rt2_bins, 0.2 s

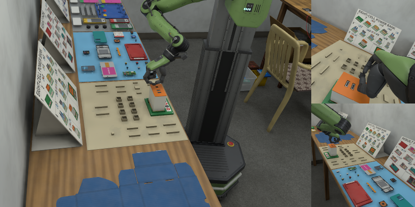R 306 -414 125, 21 -3 -98, 23 -97 8, 5, tips 18 32 107, 18 60 108, 7 44 63, -10 42 56. Base. Camera 1548 -479 922, -81 6 -59, 0 99 10

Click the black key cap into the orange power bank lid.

0 116 137 124 134 128 128 255 128 128 128 128 128 128 128 128 128 128 128 128 128 128 128
